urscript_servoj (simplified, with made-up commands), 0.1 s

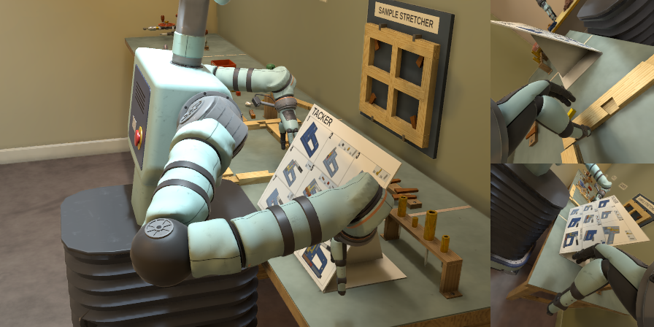R joints -41 61 51 126 144 -101 -34, 221 -421 141, 0 0 -100, 34 94 -1, 81, tips 13 -10 103, 18 89 104, 3 90 105. L joints 23 75 -18 110 131 -84 -38, 399 304 81, -1 0 -100, -6 100 0, 51, tips 13 -7 105, 17 -71 106, 3 -71 105. Torso joints 211. Base. Camera -181 -1213 693, 26 89 -37, 96 -28 0
right: servoj([-0.7089, 1.0603, 0.8842, 2.2038, 2.5203, -1.7690, -0.6008])
right: rq_move(0)
right: set_thumb([0.013, -0.010, 0.103])
right: set_index([0.018, 0.089, 0.104])
right: set_middle([0.003, 0.090, 0.105])
left: servoj([0.3940, 1.3093, -0.3113, 1.9151, 2.2888, -1.4643, -0.6570])
left: rq_move(93)
left: set_thumb([0.013, -0.007, 0.105])
left: set_index([0.017, -0.071, 0.106])
left: set_middle([0.003, -0.071, 0.105])
set_torso([0.211])
set_base([0.000, 0.000, 0.0000])

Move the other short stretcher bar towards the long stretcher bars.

right: servoj([-0.7125, 1.0570, 0.8887, 2.2067, 2.5222, -1.7706, -0.6013])
left: servoj([0.3771, 1.3316, -0.2747, 1.8532, 2.2755, -1.4128, -0.6310])
left: rq_move(92)
left: set_thumb([0.013, -0.007, 0.104])
left: set_index([0.017, -0.072, 0.105])
left: set_middle([0.003, -0.072, 0.105])
